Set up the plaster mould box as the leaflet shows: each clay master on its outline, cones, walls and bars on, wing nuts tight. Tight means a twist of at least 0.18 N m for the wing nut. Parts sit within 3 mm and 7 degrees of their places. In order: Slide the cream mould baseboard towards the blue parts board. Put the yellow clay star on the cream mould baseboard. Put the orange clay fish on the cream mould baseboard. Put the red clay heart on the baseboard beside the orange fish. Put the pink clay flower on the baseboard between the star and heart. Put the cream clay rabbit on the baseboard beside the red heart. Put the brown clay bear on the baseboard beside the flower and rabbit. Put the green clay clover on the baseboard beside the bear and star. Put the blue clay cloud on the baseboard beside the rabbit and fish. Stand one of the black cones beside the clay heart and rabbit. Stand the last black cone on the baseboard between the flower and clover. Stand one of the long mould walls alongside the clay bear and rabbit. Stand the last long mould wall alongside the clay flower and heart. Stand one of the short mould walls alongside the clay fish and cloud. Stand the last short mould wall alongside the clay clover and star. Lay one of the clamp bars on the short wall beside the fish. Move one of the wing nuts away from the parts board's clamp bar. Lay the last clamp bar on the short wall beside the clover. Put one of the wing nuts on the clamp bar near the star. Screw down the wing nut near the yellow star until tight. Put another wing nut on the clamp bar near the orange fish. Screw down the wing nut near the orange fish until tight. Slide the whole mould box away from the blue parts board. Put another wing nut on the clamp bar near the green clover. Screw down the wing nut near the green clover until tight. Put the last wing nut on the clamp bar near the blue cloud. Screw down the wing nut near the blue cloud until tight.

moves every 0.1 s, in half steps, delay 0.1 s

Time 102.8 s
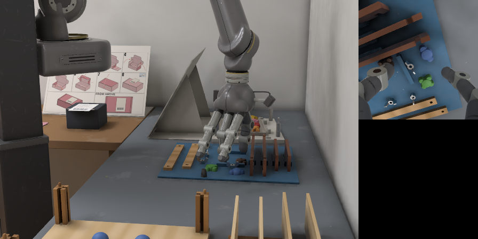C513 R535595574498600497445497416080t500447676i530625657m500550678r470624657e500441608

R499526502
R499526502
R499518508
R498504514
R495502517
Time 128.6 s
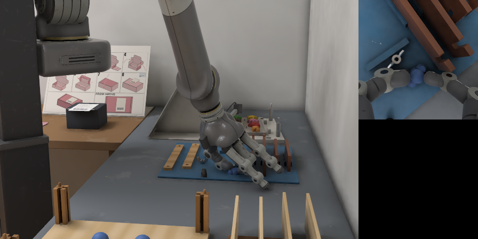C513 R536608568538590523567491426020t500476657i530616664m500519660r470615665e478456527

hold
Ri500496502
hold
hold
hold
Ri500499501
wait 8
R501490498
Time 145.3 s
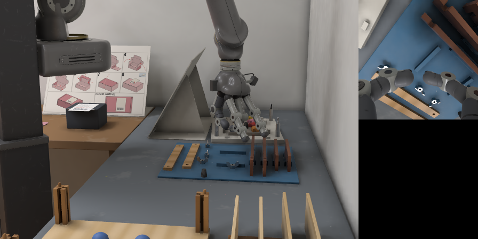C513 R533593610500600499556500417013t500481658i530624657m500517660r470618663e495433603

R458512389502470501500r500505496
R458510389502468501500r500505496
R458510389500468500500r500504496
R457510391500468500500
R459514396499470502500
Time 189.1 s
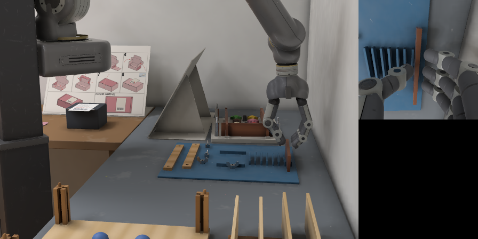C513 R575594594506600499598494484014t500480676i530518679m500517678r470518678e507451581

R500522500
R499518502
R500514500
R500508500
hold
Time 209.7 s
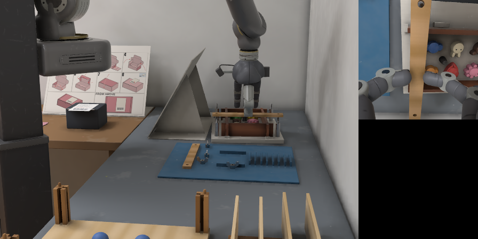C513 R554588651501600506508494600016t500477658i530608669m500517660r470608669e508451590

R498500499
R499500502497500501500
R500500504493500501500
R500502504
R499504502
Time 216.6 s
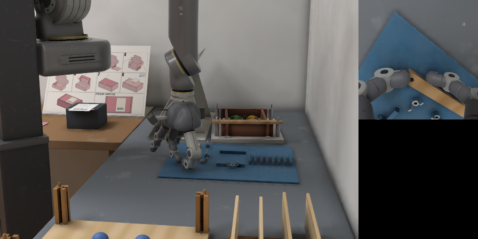C513 R501608583499600503455497589023t500476656i530625657m500522660r470624657e494443558

R504506521t500499504
R505506519t500498504
R505506519
R507508520t500497504
R505508519t500497504
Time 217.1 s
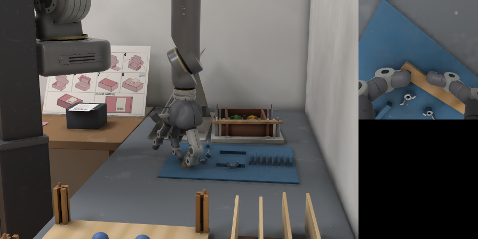C513 R502607588499600502455497590023t500476657i530625657m500522660r470624657e495443561

R505508515
R503508508t500497504
R502506501
R499500497t500497504
R499484497
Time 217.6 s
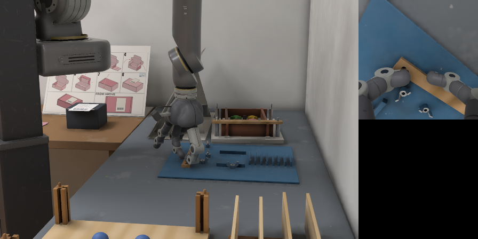C513 R503607590499600503455497589023t500476658i530625657m500523660r470624657e496442562

R501472498
R500478500t500500499
Rt500502497
hold
hold
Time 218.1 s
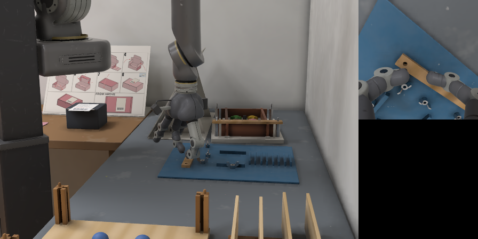C513 R503603590498600503455496589024t500475659i530625657m500523660r470624657e493438565

R506496507498508499500t500496499m500504500
R517494516498520499500t500494500m500506500
R533490529497536501500
R545488543497552501500e506504511
R551488548496558500500e511506515
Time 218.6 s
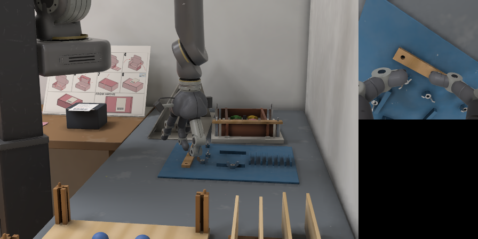C513 R508601594499600502475498597034t500470658i530625657m500528660r470624657e494438568

R550492545496556498500e514508519
R540494534498542499500e512506518
R524496521500526500500e508502512
R511498509501512498500e502500505
hold
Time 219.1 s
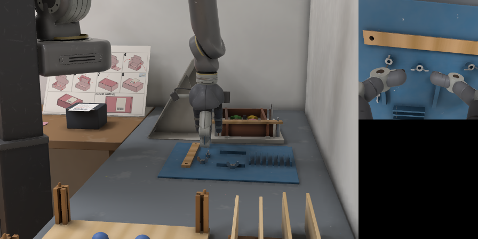C513 R519599603499600500515500599035t500470658i530625657m500528660r470624657e497439572

hold
hold
R503512499
R504524500500498500500
R504528500
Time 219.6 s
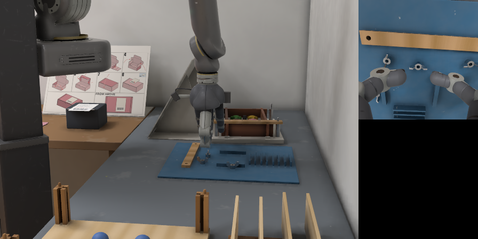C513 R519600603500600500515500599035t500470658i530625657m500528660r470624657e497440572

R503522499
R498512499
hold
R500500500
hold
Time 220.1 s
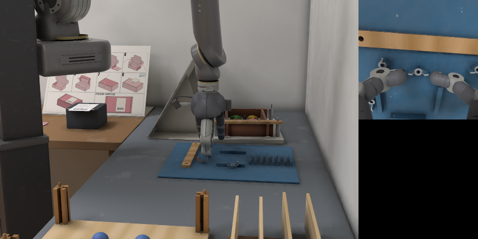C513 R519605603500600500515500599035t500470658i530625657m500528660r470624657e501444574

Rt500506500m500496500
R502500501t500507500m500495500
Rm500495500
R502500501m500495500
Rt500497500m500499500
Rt500499499i500497503m500497499r500499501
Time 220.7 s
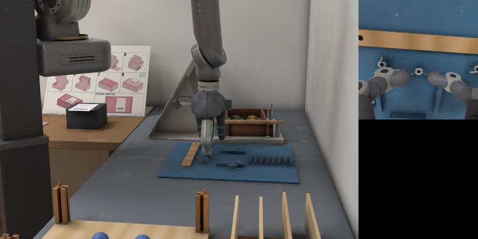C513 R520605604500600500514500599026t500475659i530625657m500524661r470624657e501444574

Ri500494505r500496503
Rt500502499i500494505m500497499r500495505
Ri500495504m500497499r500495504
Ri500494504r500493505
Ri500494504r500494505
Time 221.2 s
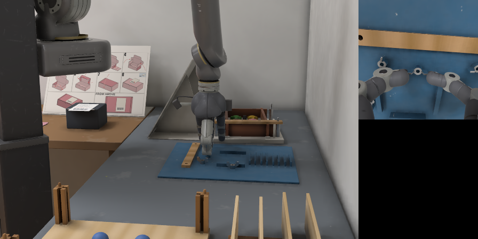C513 R520605604500600500515500599026t500474658i530618662m500523660r470619662e501444574

Ri500494504r500494504
Ri500496503r500495503
Rr500498501
Rr500499501
hold
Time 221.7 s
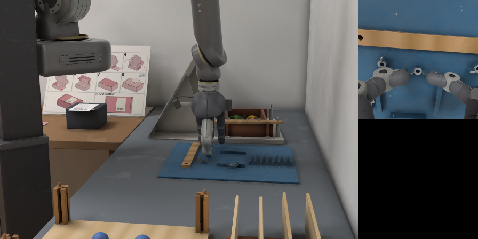C513 R520605604500600500515500599026t500474658i530611668m500523660r470612667e501444574

hold
R499484497498502499500
R499468491498506499500
R499458462500520500500
R496460429502538501500
R495480400502554501500
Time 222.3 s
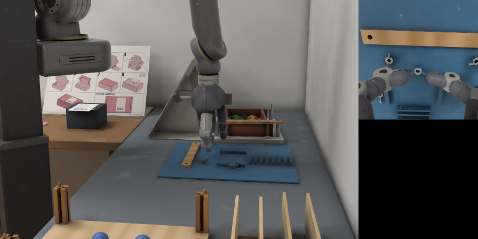C513 R520598598500600499526501597026t500474658i530611668m500523660r470611668e493437567

R495504385500564500500e470498437
R496522392500560500500
R495528409500550500500
R497522436500534500500
R499512462498520499500
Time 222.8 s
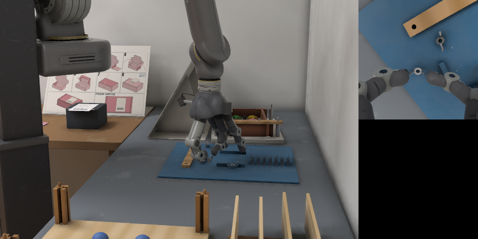C513 R518601570500600500571500570026t500474658i530611668m500523660r470611668e488439553

R499504482
hold
R500500500499500502500
hold
R500500500500500500500
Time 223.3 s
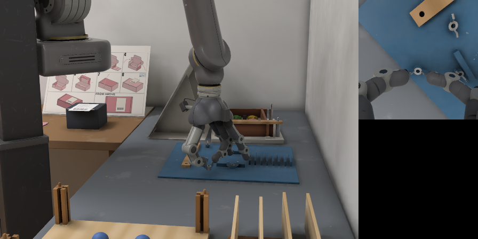C513 R518602567500600500575501566026t500474658i530611668m500523660r470611668e488440553

hold
R499500502
R499506502
R499512502503498499500
R500514500
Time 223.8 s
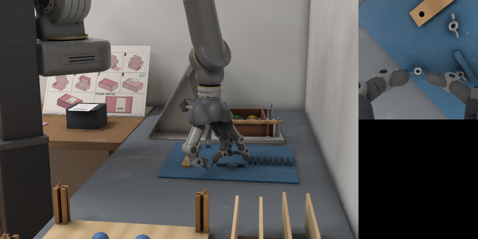C513 R518603567500600500575500566026t500474658i530611668m500523660r470611668e489440553

R501512498
hold
hold
hold
Rt500501499
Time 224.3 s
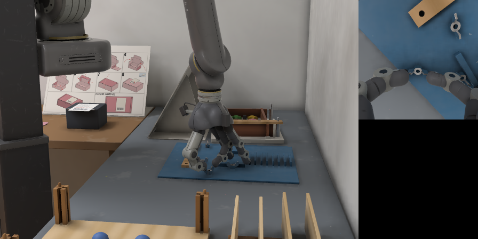C513 R518605567500600501575499567026t500474658i530611668m500523660r470611668e490442553

Rt500501500m500499500
Rt500499500m500501500
Rt500498500m500503500
Rt500496500m500504500
Rt500496500i500505496m500505500r500505496
Ri500509493r500509493
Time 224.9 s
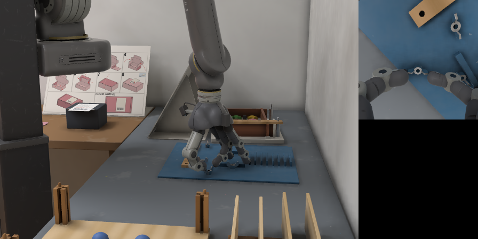C513 R518605567500600501575499567031t500472658i530611668m500526660r470611668e490442553

Ri500511492r500511492
Ri500509493r500509493
hold
Ri500503498r500503498
hold
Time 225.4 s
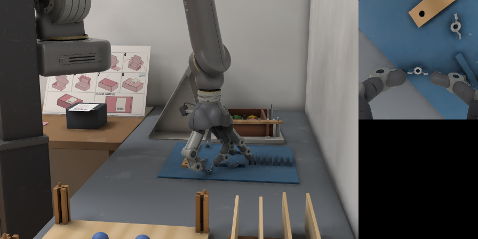C513 R518605567500600501575499567036t500469658i530624658m500529660r470624658e490442553

Ri500501499
hold
Ri500502498r500501499
R499498502
R498492504
R497484512500506500500r500502498
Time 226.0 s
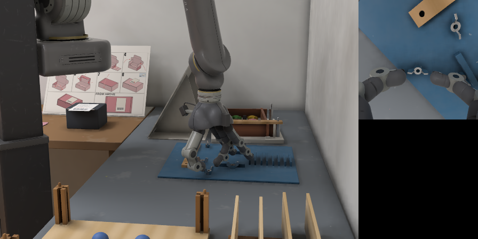C513 R518605567500600501575499567036t500469658i530623659m500529660r470623659e490441553

R493484538503520499500
R488488569507534499500
R486492590509544499500
R482494599509552499500r500503497
R480498604511554500500
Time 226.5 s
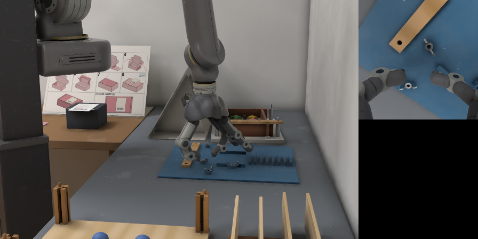C513 R515601584502600506591496542036t500469658i530623658m500529660r470623659e494436570

R480502609513556501500
R480502604513554501500
R483502597512548503500
R484502578510538502500
R490502550508526501500
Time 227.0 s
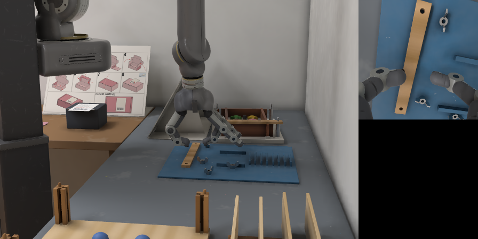C513 R510602612506599514600495493036t500469658i530623658m500529660r470622659e497435595

R495500526506514502500
hold
hold
hold
R497502488i500502498m500499500r500502498
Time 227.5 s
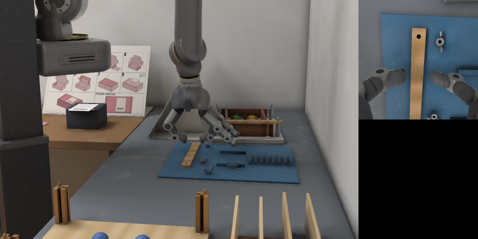C513 R509602617506598516598497483036t500469658i530623658m500529660r470622659e497435596

R496504474t500502499i500499500m500496499r500500499
R494506463500498500500t500501500i500502498m500499500r500502498
R493510460t500502499i500501499m500497499r500502498
R494518469t500499500i500505496m500500501r500505495e511514494
R497524481t500501500i500505496e517522507
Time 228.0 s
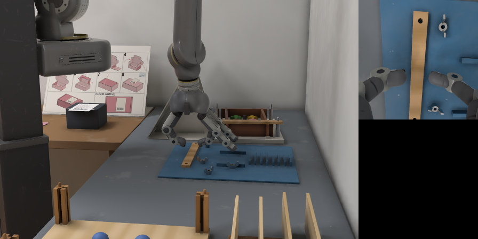C513 R508603610506598516599497484033t500470658i530621661m500526660r470620661e498437590

R501524494m500501500
R502520496
R498510499r500505496
hold
R500500500
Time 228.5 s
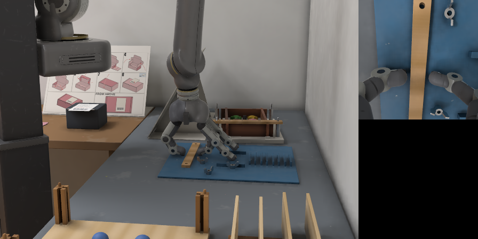C513 R508609607506598516599497484032t500471658i530623658m500527660r470621661e502442592

Rr500504496
Rt500504500m500496500r500502498
Rt500505500m500495500
hold
Rt500504500m500495500
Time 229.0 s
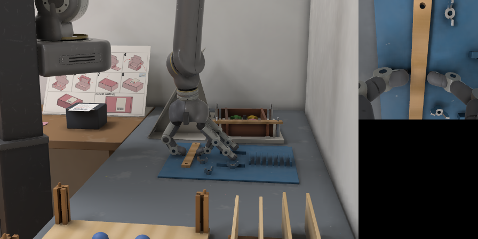C513 R508609607506598516599497484024t500475658i530623658m500523660r470622660e502442592

Rm500495500
Rt500503500m500495500
Rt500503500m500495500
Rt500500499i500501499m500499499
Rt500501498i500498502m500497498r500499500
Ri500496504r500497502
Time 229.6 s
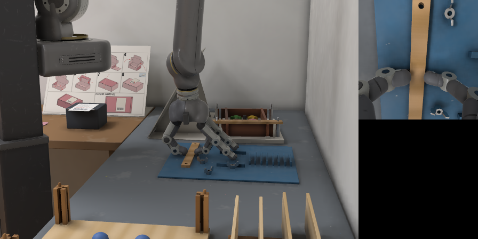C513 R508608607506598516599497484018t500477658i530622659m500519660r470621660e502442592

Rt500502499i500495504m500496499r500496503
Ri500495504r500498502
R499502502500500500500t500502500i500496503
R497502501i500495503r500499501
Ri500496503
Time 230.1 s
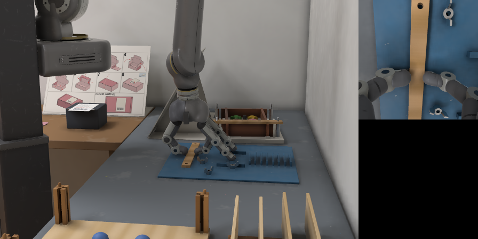C513 R508608607507598516599496484017t500477657i530615665m500517660r470617664e502441593

R497500501i500495503
R499488502i500494504
R503470503500498500500
R518452514500490500500
R537438531497480501500t500503499i500498501m500497499
R558434548496470500500
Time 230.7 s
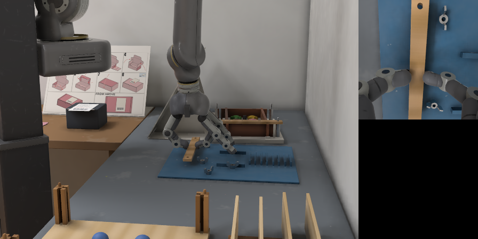C513 R509602609506598516599496487016t500477658i530610668m500517660r470616665e497436589

R573436564496462500500e479484448
R578446577497456501500
R581460586497452501500
R580478593497450501500
R574494601497448501500
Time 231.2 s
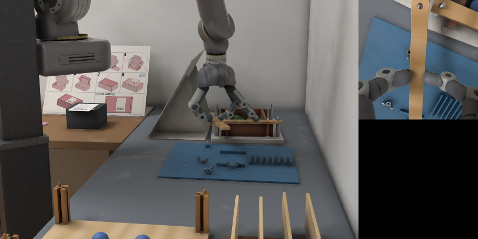C513 R531586630500599513595496530016t500478658i530608669m500517660r470616665e497436580

R568500605497448501500
R563500607498446499500
R555502610500446500500
R549502614502446501500e541570561
R542502616502448501500e534572569
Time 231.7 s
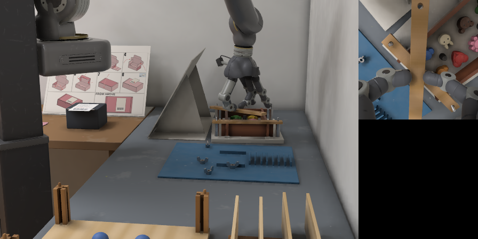C513 R549586660492599509568499573016t500478658i530608669m500517660r470616665e510455595

R536500620502448501500
R530500624502448501500
R525500621504450502500
R517508609504456502500
R512512594504462502500
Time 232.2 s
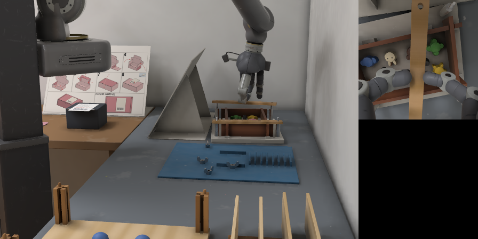C513 R557586693485599506525498597016t500478658i530608669m500517660r470616665e514475621

R506512568504472500500
R505508539503484499500
R505502515503494499500
hold
Rm500496498
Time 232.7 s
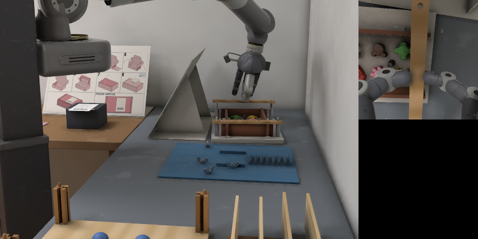C513 R558588706483598504507497600016t500478658i530608669m500517660r470616665e512484632

R500498500
hold
R501500503501502498500
R503502503501504498500
hold
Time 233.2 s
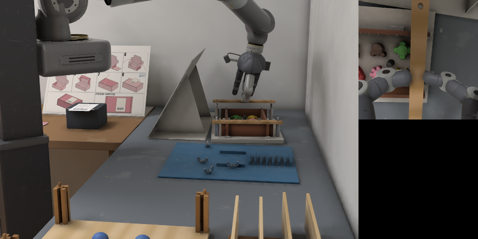C513 R558588706484599505508496600016t500478658i530608669m500517660r470616665e512484632

hold
R500502500
R500506500
R500508500
R500506500
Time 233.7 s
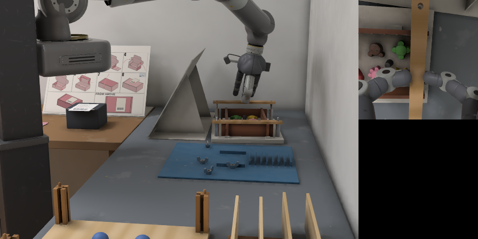C513 R559590707484599505509496600016t500478658i530608669m500517660r470616665e512484632

hold
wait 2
R500504500
R500510500
R498512499
R498510499
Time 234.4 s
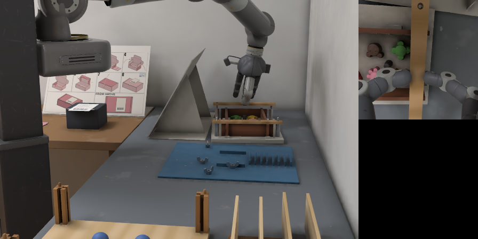C513 R559592707484599505509496600016t500478658i530608669m500517660r470616665e512486632

R500510500
R500510500
R500506500
hold
hold
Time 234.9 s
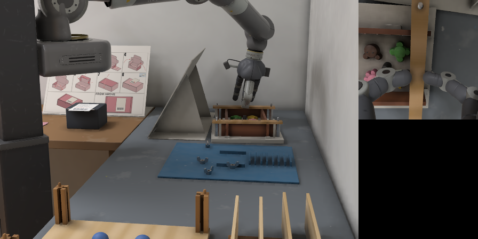C513 R558594706484599505509496600016t500478658i530608669m500517660r470616665e512487632

hold
Rt500501500m500498499
Rt500499500m500499500
R500500500t500498500m500502500
Rt500497500m500503500
Ri500505497m500505500r500502498
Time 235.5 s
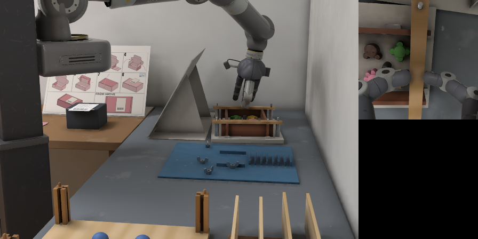C513 R558594707484599505509496600019t500476658i530608669m500519660r470616665e512487632

Rt500499500i500510493r500506495
Ri500512491
Ri500511492r500509492
Ri500508494r500505496
Rr500505496
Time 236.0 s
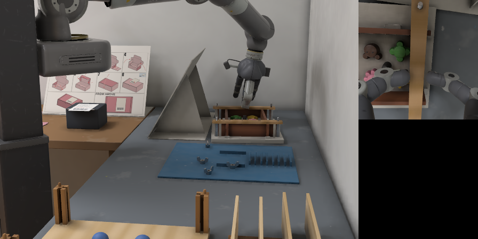C513 R558594707484599505509496600024t500475658i530623658m500522660r470621661e512487632

Ri500501499
hold
Rr500502498
Rt500496500i500502498m500504500
Ri500503497
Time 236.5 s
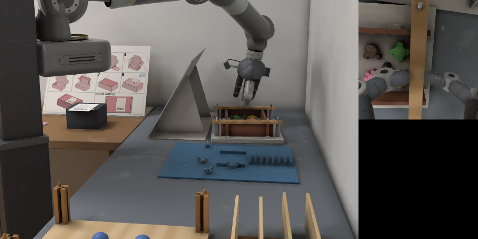C513 R558594707484599505509496600025t500475658i530622659m500523660r470623659e512487632

Rr500503497
hold
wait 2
R502502501i500504496
R507506499
R512512498
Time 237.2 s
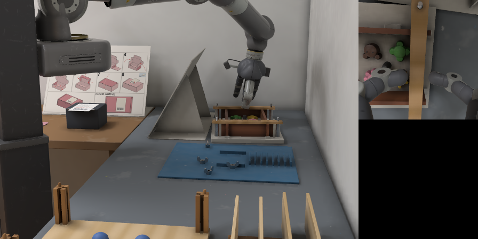C513 R559594707484599505509496600031t500471658i530622659m500526660r470622659e512488633

R517516496
R515514491
R505506483
R499500476
R499498476
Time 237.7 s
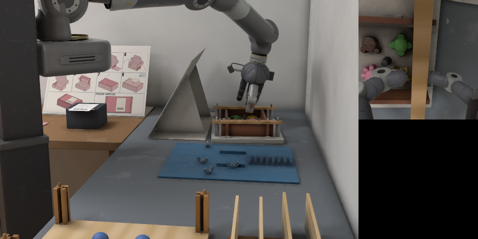C513 R562597704484599505509496600033t500471658i530622659m500527661r470622659e513490631

R499500478e508490475
R499502478m500493497e508494475
R500502480m500490497
Rm500486495
Rm500482495
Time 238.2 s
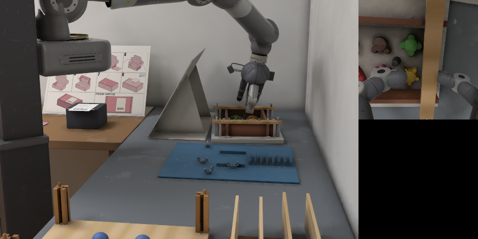C513 R561597701484599506508496600044t500471658i530622659m500538663r470622659e514488628

Rm500480494
Rm500478493
Rm500477492
Rm500477491
Rm500477491
